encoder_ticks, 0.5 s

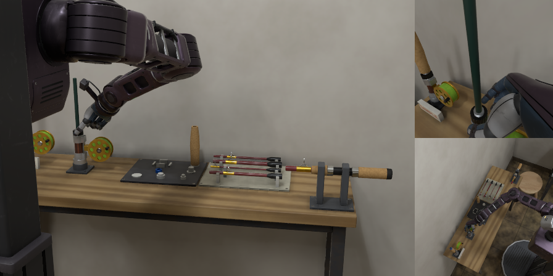R joints 76 11 -109 72 61 -13 81, 546 158 111, -21 63 -75, 95 31 -1, 23, tips 13 14 104, 12 65 106, 5 36 62, -8 34 55, -18 33 50. Torso joints 728. Base. Camera -802 -627 537, 91 29 -28, 30 -95 0
2916,2171,803,2871,2746,1895,2965,23,13,14,104,12,65,106,5,36,62,-8,34,55,-18,33,50,728,0,0,2048

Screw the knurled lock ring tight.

2916,2161,793,2857,2750,1904,2969,15,13,19,104,12,58,106,5,36,63,-8,34,55,-18,33,50,729,0,0,2048
